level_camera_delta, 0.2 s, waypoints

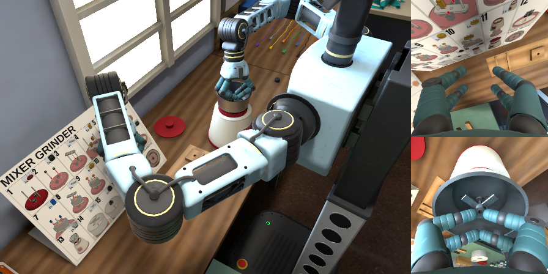R 96 624 801, 7 97 -25, 96 0 27, 7, tips 19 -11 109, 19 13 109, -19 6 108, -19 -6 108. L -217 614 545, 1 100 0, 76 0 65, 43, tips 19 30 131, 19 -30 131, -19 -29 131, -19 30 131. Base. Camera 815, 0 70 71, 100 0 0

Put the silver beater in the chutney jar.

R500503500500500500493t500503499i500495497m500497498r500503498 L500500500500500500501t500500500i500500500m500501500r500500500 B500500500
